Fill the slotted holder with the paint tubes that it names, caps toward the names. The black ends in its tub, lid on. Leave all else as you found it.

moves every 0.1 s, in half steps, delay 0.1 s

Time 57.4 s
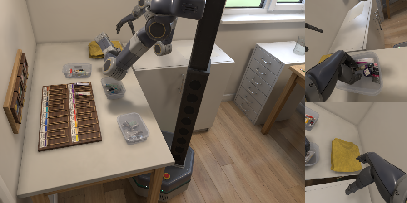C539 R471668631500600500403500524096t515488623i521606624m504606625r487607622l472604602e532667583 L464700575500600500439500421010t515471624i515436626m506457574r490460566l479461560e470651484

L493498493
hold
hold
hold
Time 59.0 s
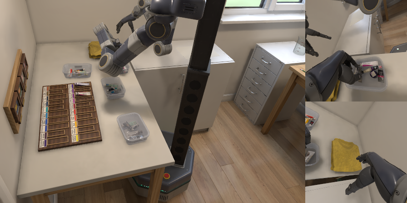C539 R471668631500600500403500524096t515488623i521606624m504606625r487607622l472604602e532667583 L463687576500600500436500423011t515471624i515435626m506457574r490460566l479461560e465647485

L502502499497502495500t500499500i500501500
L501508502492502491500
L501518504486504483500
L502530506481506479500
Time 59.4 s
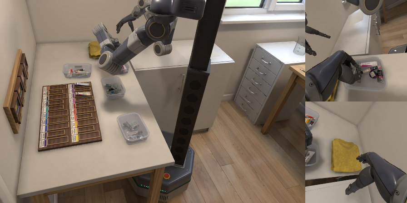C539 R471668631500600500403500524096t515488623i521606624m504606625r487607622l472604602e532667583 L463690576507600494435500424009t515471624i515436626m506457574r490460566l479461560e464645490

L502540506486504483500
L501546502494502492500
L502544499
L503536498500500500500
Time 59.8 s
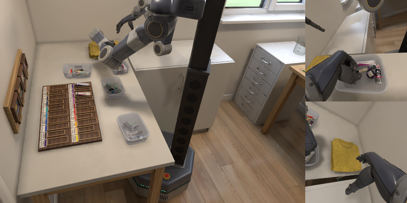C539 R471668631500600500403500524096t515488623i521606624m504606625r487607622l472604602e532667583 L464699577515598487433500426009t515470624i515436626m506457574r490460566l479461560e464644496

L502522496
L502510499
L502502499
hold
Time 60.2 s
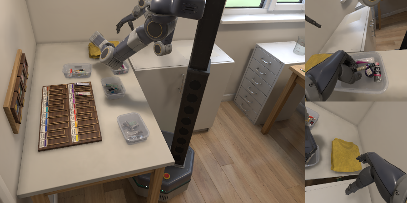C539 R471668631500600500403500524096t515488623i521606624m504606625r487607622l472604602e532667583 L464702577515598486433500425009t515471624i515437626m506457574r490460566l479461560e465644497

Lt500496500i500505500
hold
Lt500495500i501506500
Lt500495500i501506500
Li501506500
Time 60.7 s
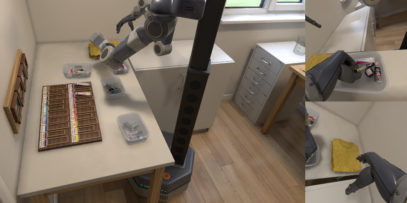C539 R471668631500600500403500524096t515488623i521606624m504606625r487607622l472604602e532667583 L464702577515598486433500425003t516467625i516442626m506457574r490460566l479461560e465644497

Lt499498499i500503499
Lt500494498i501507497m500500499r500500499l500500499
Lt500490497i501510496m500500497r500500497l501500497
hold
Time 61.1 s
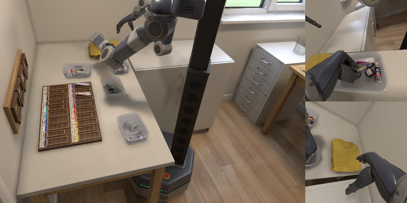C539 R471668631500600500403500524096t515488623i521606624m504606625r487607622l472604602e532667583 L464702577515598487433500425002t516467625i516444626m506457574r490460566l479461560e465644497

Lm500500497r500500497l501499497
Lt500490497m500500497r500500497l501500497
Lm500500497
Lm500500497r500500497l500500498
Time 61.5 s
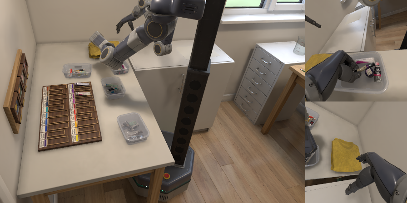C539 R471668631500600500403500524096t515488623i521606624m504606625r487607622l472604602e532667583 L464702577515598486433500425001t516466624i516444626m506456569r490460561l479461555e465644497

hold
L498498504m500500497r499499497l500500498
L494494509
L491492511t500492497i501508497m500500497l500499498
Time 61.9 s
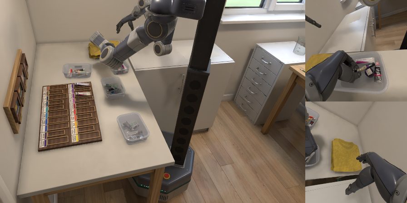C539 R471668631500600500403500524096t515488623i521606624m504606625r487607622l472604602e532667583 L463702578515598486433500426001t515466624i516444626m506456566r490459558l479461553e465643498

L491488508t501494498i501505498m500499498r500498499l500499499
L495482503t501495499m500499500r500499501l500499501
L499474498m500500502r500500502
L501452497i501505499m500501503l500500502
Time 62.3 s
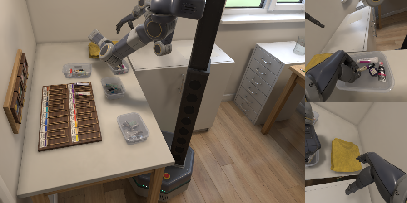C539 R471668631500600500403500524096t515488623i521606624m504606625r487607622l472604602e532667583 L461699580515598486433500426002t515466624i516444625m506455565r490458558l478460552e464642499

L499430496r500500502e479482490
L495426489500496500500
L488438475500490500500
L472462449501480502500
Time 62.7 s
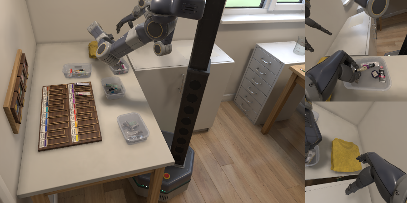C539 R471668631500600500403500524096t515488623i521606624m504606625r487607622l472604602e532667583 L461687579515598487434500425001t516466624i516443626m506456567r490458560l478460554e461639497

L456484424501470502500
L447496408501462502500
L442500399501458502500i501506498e530532405
L441500398501456502500t501493498i501507497e536528410
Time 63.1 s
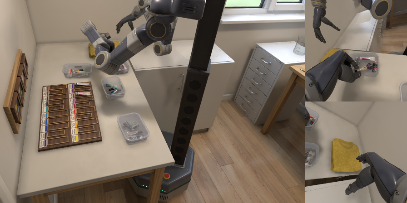C539 R471668631500600500403500524096t515488623i521606624m504606625r487607622l472604602e532667583 L450682562516598492455500410001t516466625i516443626m506456567r490458560l478460554e464647475

L442500399502458503500i501508497m500499499r500500499e542526423
L442500399501458504500t501491497i501508497m500499498r500500498l500499499e544524436
L440500401499456503500t501490497i501509497m500500497r500499497l500499498e543520446
L440498401499456503500i501510497m500500497e542516455
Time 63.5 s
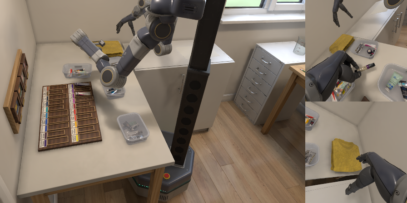C539 R471668631500600500403500524096t515488623i521606624m504606625r487607622l472604602e532667583 L437682540516599499487501401001t516466624i516444626m506455566r490458559l478459553e475652460

L442500399499458503500r500499498l501499498e539512461
L442502399498458504500e534508468
L443506406498460504500t501493498i501507498
L451516420498466504500t501496499i501504499m500500501r500501501l500501501
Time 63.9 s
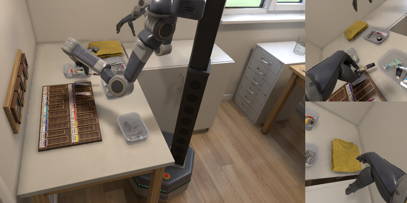C539 R471668631500600500403500524096t515488623i521606624m504606625r487607622l472604602e532667583 L423683518513599504520501402001t516466624i516444626m506455564r490457557l479458551e483655453

L463530438499472503500m500500503r500501502l500501502
L480538463499484503500i501505498r500501503l500501503
L493536486498494501500m500501503
L501526497
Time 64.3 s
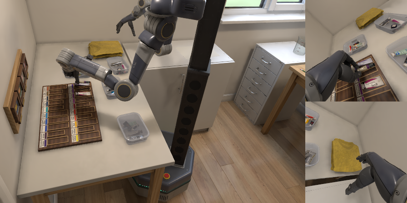C539 R471668631500600500403500524096t515488623i521606624m504606625r487607622l472604602e532667583 L416688507511599506536502407002t516466624i516443626m506456566r490458559l478459553e487656452

L503512501
hold
hold
hold
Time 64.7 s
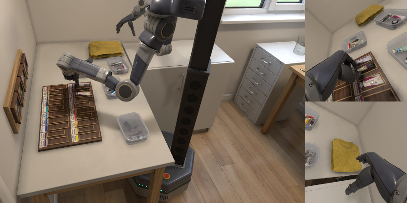C539 R471668631500600500403500524096t515488623i521606624m504606625r487607622l472604602e532667583 L416692506511599505537501407001t516466624i516443626m506456568r490458560l478459554e488657453

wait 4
L501498502
hold
hold
hold
L498504501497502499500
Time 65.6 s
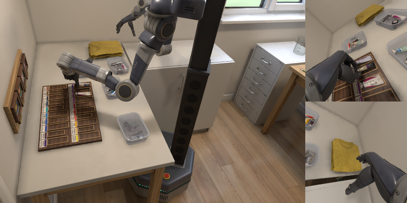C539 R471668631500600500403500524096t515488623i521606624m504606625r487607622l472604602e532667583 L416692507511599505537501407001t516466624i516443626m506456568r490458560l478459554e487657453

L497510502494504499500
L498518504494504499500
L501526502
L503522501
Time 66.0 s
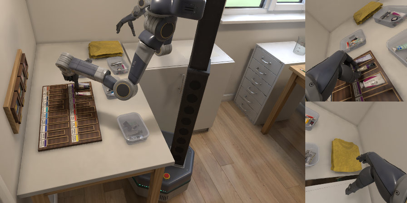C539 R471668631500600500403500524096t515488623i521606624m504606625r487607622l472604602e532667583 L415696507512599502534497406001t516466624i516443626m506456568r490458560l478459554e486656453

L503514498
L502504499
Lt500496499i500504499
Lt500499500i500501500
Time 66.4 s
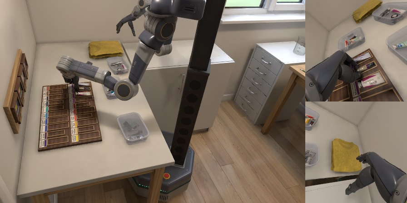C539 R471668631500600500403500524096t515488623i521606624m504606625r487607622l472604602e532667583 L415698507512599502534497406001t516466624i516443626m506456568r490458560l478459554e486657454

Lt500501500i500499500
Lt500502500i500498500
Lt500503500i500497500
Lt500505500i499493500m500500501r500500501
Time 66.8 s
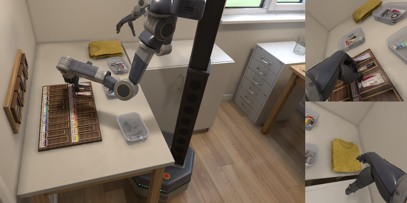C539 R471668631500600500403500524096t515488623i521606624m504606625r487607622l472604602e532667583 L415698507512599502534497406004t516468625i516441626m506456568r490458560l478459554e486657454

Lt500504500m500500502r500500502l500501502
Lm500501503r500500503l501502503
Lt499500500m500501504l501501504
Lr500500502l501501503
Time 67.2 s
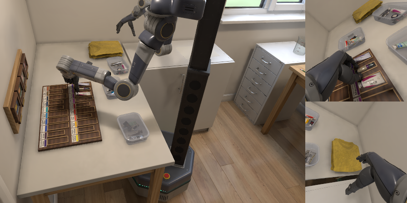C539 R471668631500600500403500524096t515488623i521606624m504606625r487607622l472604602e532667583 L415698507512599502534497406011t516472625i515436626m506457571r490458563l479461557e486657454

Lm500500502r500500502l500500502
Lm500499502
Lr500501501l500500501
Lr500501501
hold
Lr500501501
L503490501
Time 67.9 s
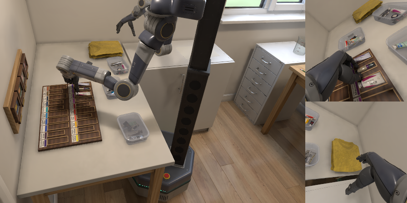C539 R471668631500600500403500524096t515488623i521606624m504606625r487607622l472604602e532667583 L415698507512599502534497406011t515471625i515435626m506457574r490459565l479461560e486657454

L503476501t500503500i500497500
L504450502t500505500i500495500e487490487
L508434509e484486487
L521442531504504502500
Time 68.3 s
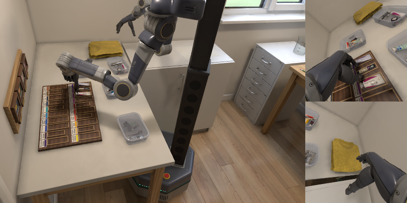C539 R471668631500600500403500524096t515488623i521606624m504606625r487607622l472604602e532667583 L415690508511599502535498406016t515475625i515432626m506456574r490460566l479461560e484655452

L536462557505506504500
L550482582506508506500
L558494596507508507500
L560498599507508507500
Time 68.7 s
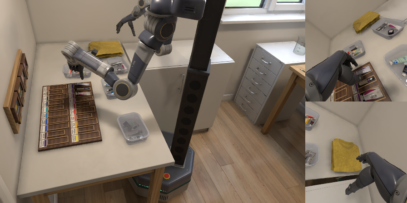C539 R471668631500600500403500524096t515488623i521606624m504606625r487607622l472604602e532667583 L424683522508600505530502405018t515476625i515430626m506456574r490460566l479461560e487658457

L560498599509510506500e512514525
L560498599509510506500e508510523
L562500598510508508500e506510527
L562500598510508508500
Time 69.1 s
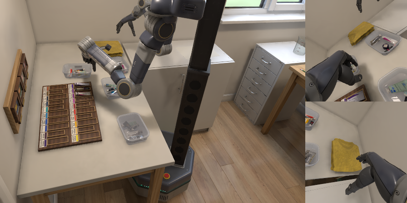C539 R471668631500600500403500524096t515488623i521606624m504606625r487607622l472604602e532667583 L436683544504599510523509403018t515476625i515430626m506456574r490460566l479461560e489661462

L562500598509508506500
L560500599509510506500
L559502598509510506500
L555510588509508506500
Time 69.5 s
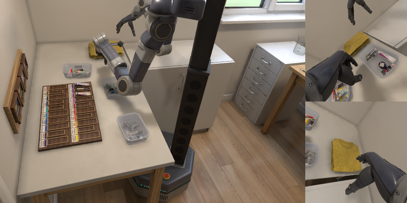C539 R471668631500600500403500524096t515488623i521606624m504606625r487607622l472604602e532667583 L449684567500599517515516403018t515476625i515430626m506456574r490460566l479461560e487661470

L548516574509506506500
L531518549
L517514525504502502500
L506506508
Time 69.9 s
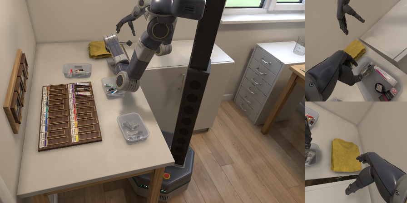C539 R471668631500600500403500524096t515488623i521606624m504606625r487607622l472604602e532667583 L457687580498598521511521403018t515476625i515430626m506456574r490460566l479461560e486661474

hold
hold
hold
hold
hold
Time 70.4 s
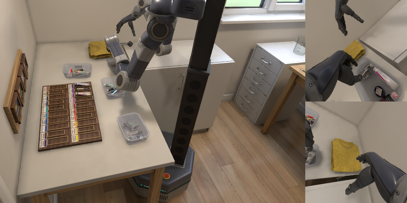C539 R471668631500600500403500524096t515488623i521606624m504606625r487607622l472604602e532667583 L458687582497598522511522403018t515476625i515430626m506456574r490460566l479461560e486661474

hold
hold
L502500496
hold
L501498497
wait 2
L503488498497496499500t500496499i500504499
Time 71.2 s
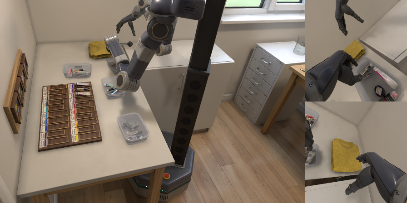C539 R471668631500600500403500524096t515488623i521606624m504606625r487607622l472604602e532667583 L458687581497598522511522403018t515476625i515430626m506456574r490460566l479461560e486661474

L504476499494486499500t501491498i501508498m500500498r500500499l500500499
L506478498486470497500t500497499i500503499m499500500r499500500l500499500
L509488496479452495500t500495499i500504499m500500499r500500499l500500499
L511492498476440490500t500494499i500506499m500500497r500500497l501500497
